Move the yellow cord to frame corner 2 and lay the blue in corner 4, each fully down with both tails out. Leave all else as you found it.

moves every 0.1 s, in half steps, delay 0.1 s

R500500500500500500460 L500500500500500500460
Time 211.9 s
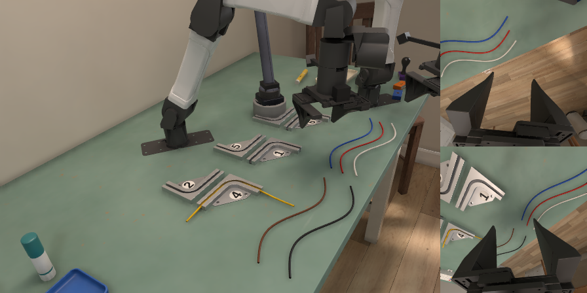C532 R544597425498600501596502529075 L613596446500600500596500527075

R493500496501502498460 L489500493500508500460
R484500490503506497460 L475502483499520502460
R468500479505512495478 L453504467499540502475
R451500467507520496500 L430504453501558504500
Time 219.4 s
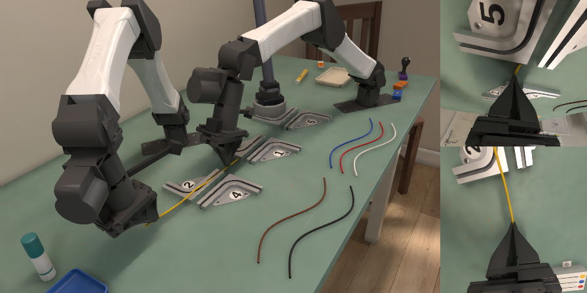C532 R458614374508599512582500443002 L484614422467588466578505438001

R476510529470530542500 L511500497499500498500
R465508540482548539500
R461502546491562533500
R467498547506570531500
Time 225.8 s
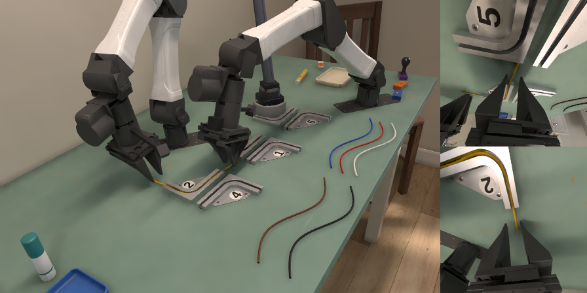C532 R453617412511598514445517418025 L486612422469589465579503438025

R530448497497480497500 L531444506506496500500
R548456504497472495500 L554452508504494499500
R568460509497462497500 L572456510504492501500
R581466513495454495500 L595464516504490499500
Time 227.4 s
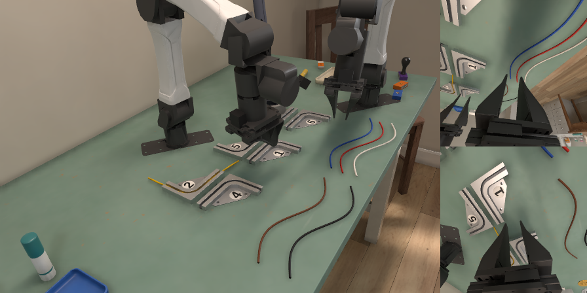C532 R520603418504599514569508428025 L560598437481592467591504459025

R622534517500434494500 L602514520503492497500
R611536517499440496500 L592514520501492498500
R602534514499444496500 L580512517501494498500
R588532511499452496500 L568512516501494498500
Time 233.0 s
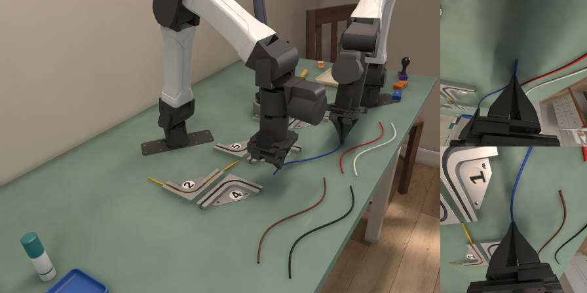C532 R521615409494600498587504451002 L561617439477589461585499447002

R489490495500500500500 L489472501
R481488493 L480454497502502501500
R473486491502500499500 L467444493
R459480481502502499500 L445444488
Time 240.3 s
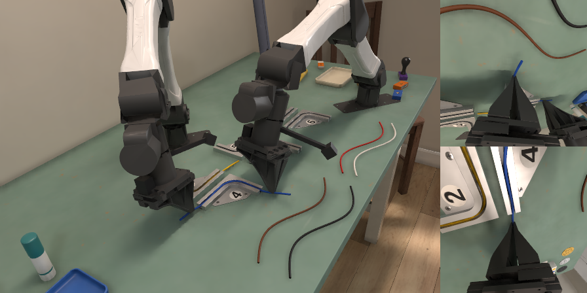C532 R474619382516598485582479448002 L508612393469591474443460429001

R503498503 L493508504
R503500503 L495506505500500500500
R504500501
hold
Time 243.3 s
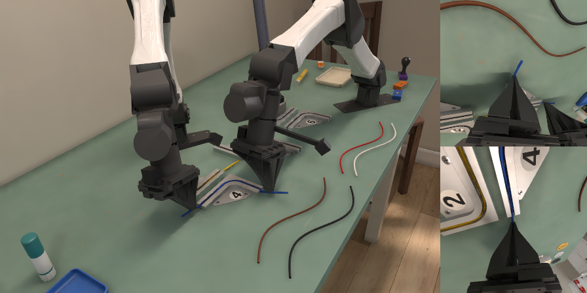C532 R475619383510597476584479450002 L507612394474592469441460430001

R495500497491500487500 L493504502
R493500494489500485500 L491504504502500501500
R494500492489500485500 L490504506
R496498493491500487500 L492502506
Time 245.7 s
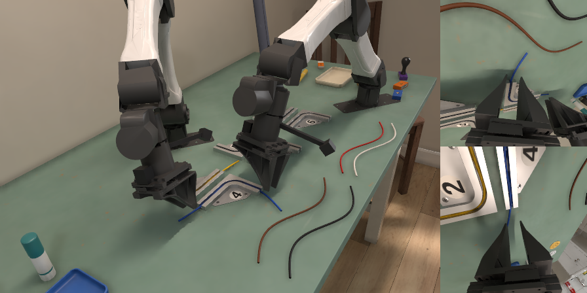C532 R473614380521594475586469458025 L508608394465589471441455433025

R480434489531488483500 L551434519527464509500
R485444496546490498500 L568448518532446504500
R489456501554488506540 L575460515533438500540
R491470504549492511540 L565470513527444499540
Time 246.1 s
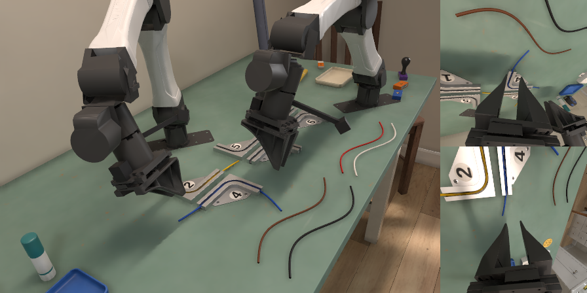C532 R470603378534594490585465461025 L514598396464590476456461419025

R496480501539494510540 L547480508519456497540
R500490500523496506517 L528494505511474497520
L514504502
hold
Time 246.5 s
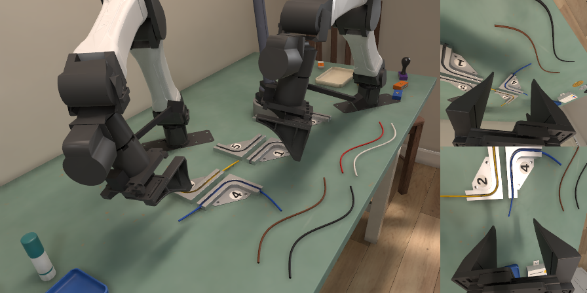C532 R469599378529595515588480457074 L523593398470593479480472406075

hold
hold
hold
hold
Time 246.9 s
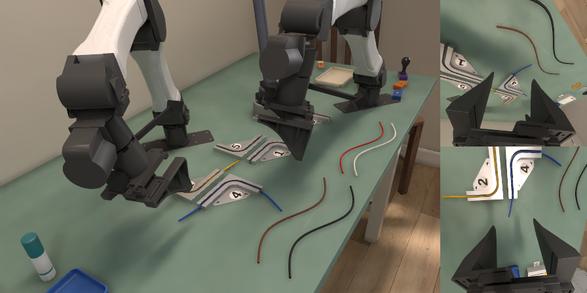C532 R469598378529594516588480457074 L523593398471593479481473406075

hold
hold
hold
hold
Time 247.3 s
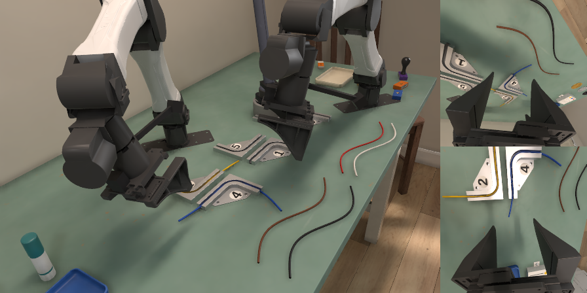C532 R469598378529594516588480457074 L523593398471593479481473406075

done
